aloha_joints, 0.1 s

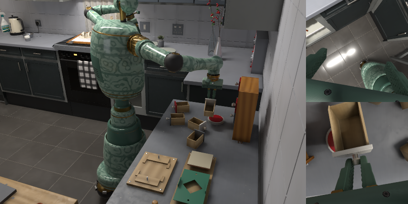R joints 92 90 -100 102 -124 96 -62, 349 -532 123, -5 -5 -100, -71 70 0, 14. L joints 53 113 -33 129 132 -89 51, 330 438 327, 34 -1 -94, -1 -100 1, 110. Torso joints 384. Base. Camera -564 -1578 807, 41 79 -46, 89 -46 -2
[0.925, 1.977, -0.574, 2.252, 2.296, -1.562, 0.891, 1.00, 1.601, 1.574, -1.749, 1.786, -2.165, 1.674, -1.077, 0.13, 0.384, 0.000, 0.000, 0.000]

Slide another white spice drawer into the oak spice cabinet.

[0.925, 1.977, -0.574, 2.252, 2.296, -1.562, 0.891, 1.00, 1.589, 1.627, -1.712, 1.843, -2.254, 1.736, -1.423, 0.00, 0.384, 0.000, 0.000, 0.000]
